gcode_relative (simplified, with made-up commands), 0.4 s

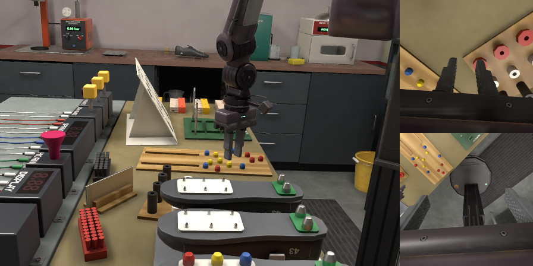R 377 23 589, 0 0 -100, 0 -100 0, 110. L 236 425 113, 0 0 -100, 22 98 0, 27. Base. Camera -239 1269 487, 54 -78 -32, -81 -58 5

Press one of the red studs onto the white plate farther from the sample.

T1 G91 G1 X-0.3 Y0.0 Z0.1
T2 G91 G1 X44.2 Y-38.2 Z-23.2 A0.0 B-0.2 C12.7 S27.1
